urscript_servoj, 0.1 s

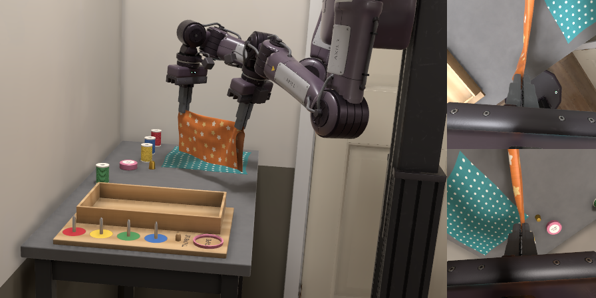R joints 11 -9 12 98 -43 -108 -112, 494 -208 184, 6 -3 -100, 60 80 2, 2. L joints 1 8 -55 114 -9 -95 28, 317 -74 183, 22 -13 -97, -59 -80 -2, 2. Torso joints 871. Base. Camera 148 1458 522, 13 -96 -26, -99 -15 6
servoj([0.1924, -0.1637, 0.2037, 1.7123, -0.7544, -1.8795, -1.9569]) # right
rq_move(250) # right
servoj([0.0158, 0.1368, -0.9557, 1.9968, -0.1556, -1.6574, 0.4834]) # left
rq_move(250) # left
set_torso([0.871])
set_base([0.000, 0.000, 0.0000])

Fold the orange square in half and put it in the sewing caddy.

servoj([0.2118, -0.1644, 0.2120, 1.6874, -0.7906, -1.8782, -2.0288]) # right
rq_move(254) # right
servoj([0.0651, 0.0383, -1.0018, 1.9029, -0.1042, -1.7698, 0.5719]) # left
rq_move(255) # left
set_base([0.000, 0.000, -0.0002])
